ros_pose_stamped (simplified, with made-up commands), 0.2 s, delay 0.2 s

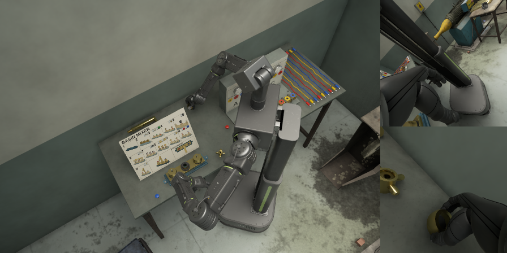R 489 -329 15, 0 0 -100, 78 -62 0, 45, tips 13 12 105, 20 69 105, 5 69 105, -8 33 49, -18 33 44. L 261 280 142, 0 0 -100, 86 51 0, 62, tips 13 -2 105, 20 -77 106, 5 -77 106, -8 -34 55, -18 -33 50. Base. Camera 57 791 1692, 20 -49 -85, -96 -26 -8
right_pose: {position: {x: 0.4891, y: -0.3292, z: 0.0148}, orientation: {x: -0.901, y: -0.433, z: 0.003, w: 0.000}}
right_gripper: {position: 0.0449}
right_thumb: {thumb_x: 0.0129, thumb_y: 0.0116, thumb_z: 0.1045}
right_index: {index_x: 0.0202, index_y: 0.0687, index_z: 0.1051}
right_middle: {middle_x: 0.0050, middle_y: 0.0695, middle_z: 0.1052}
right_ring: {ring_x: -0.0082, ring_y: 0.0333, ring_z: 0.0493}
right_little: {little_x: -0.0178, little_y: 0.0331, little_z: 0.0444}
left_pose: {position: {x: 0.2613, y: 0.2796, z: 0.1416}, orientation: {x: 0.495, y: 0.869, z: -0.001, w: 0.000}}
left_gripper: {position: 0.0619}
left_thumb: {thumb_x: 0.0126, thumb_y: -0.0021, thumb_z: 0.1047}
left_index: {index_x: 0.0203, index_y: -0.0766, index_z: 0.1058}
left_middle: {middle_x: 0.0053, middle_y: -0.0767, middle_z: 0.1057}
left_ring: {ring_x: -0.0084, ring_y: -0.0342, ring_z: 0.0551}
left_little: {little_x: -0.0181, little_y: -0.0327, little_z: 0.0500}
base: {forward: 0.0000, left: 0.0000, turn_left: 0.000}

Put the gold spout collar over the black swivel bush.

right_pose: {position: {x: 0.4671, y: -0.3028, z: 0.0519}, orientation: {x: -0.880, y: -0.475, z: 0.002, w: -0.002}}
right_gripper: {position: 0.0299}
right_thumb: {thumb_x: 0.0141, thumb_y: 0.0345, thumb_z: 0.0996}
right_index: {index_x: 0.0190, index_y: 0.0573, index_z: 0.1036}
right_middle: {middle_x: 0.0050, middle_y: 0.0567, middle_z: 0.1023}
right_ring: {ring_x: -0.0082, ring_y: 0.0343, ring_z: 0.0475}
right_little: {little_x: -0.0178, little_y: 0.0341, little_z: 0.0436}
left_gripper: {position: 0.0621}
left_thumb: {thumb_x: 0.0126, thumb_y: -0.0019, thumb_z: 0.1046}
left_index: {index_x: 0.0204, index_y: -0.0772, index_z: 0.1055}
left_middle: {middle_x: 0.0052, middle_y: -0.0766, middle_z: 0.1057}
left_ring: {ring_x: -0.0084, ring_y: -0.0343, ring_z: 0.0545}
left_little: {little_x: -0.0179, little_y: -0.0327, little_z: 0.0501}
